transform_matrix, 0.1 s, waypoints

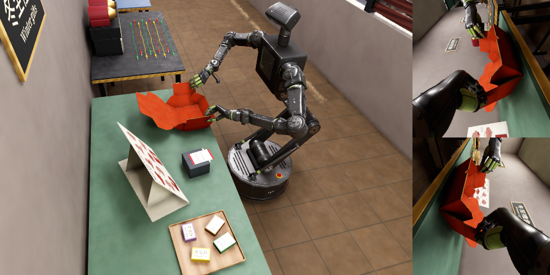R 510 -168 112, 89 4 -45, 11 94 31, 1, tips 17 39 124, 23 54 126, 4 55 124, -12 55 120, -27 50 109. L 493 169 112, 89 -2 -46, -15 93 -33, 1, tips 15 -39 124, 20 -55 126, 4 -55 125, -12 -54 120, -28 -51 109. Base. Camera 867 1430 1198, -20 -70 -68, -97 25 3
right matrix: -0.434 0.108 0.894 0.510 0.325 0.945 0.044 -0.168 -0.840 0.309 -0.445 0.112; gripper: 0.001; thumb: 0.017 0.039 0.124; index: 0.023 0.054 0.126; middle: 0.004 0.055 0.124; ring: -0.012 0.055 0.120; little: -0.027 0.050 0.109
left matrix: -0.433 -0.154 0.888 0.493 -0.363 0.932 -0.015 0.169 -0.825 -0.329 -0.459 0.112; gripper: 0.001; thumb: 0.015 -0.039 0.124; index: 0.020 -0.055 0.126; middle: 0.004 -0.055 0.125; ring: -0.012 -0.054 0.120; little: -0.028 -0.051 0.109
base: 0.000 0.000 0.000

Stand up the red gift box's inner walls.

right matrix: -0.430 0.106 0.896 0.511 0.363 0.929 0.065 -0.172 -0.826 0.354 -0.439 0.108; gripper: 0.014; thumb: 0.016 0.030 0.124; index: 0.024 0.065 0.126; middle: 0.004 0.064 0.124; ring: -0.012 0.064 0.121; little: -0.028 0.061 0.109
left matrix: -0.426 -0.151 0.892 0.493 -0.401 0.915 -0.036 0.174 -0.811 -0.373 -0.450 0.110; gripper: 0.014; thumb: 0.016 -0.030 0.124; index: 0.019 -0.065 0.126; middle: 0.004 -0.064 0.125; ring: -0.012 -0.062 0.121; little: -0.029 -0.063 0.109
base: 0.000 0.000 0.001
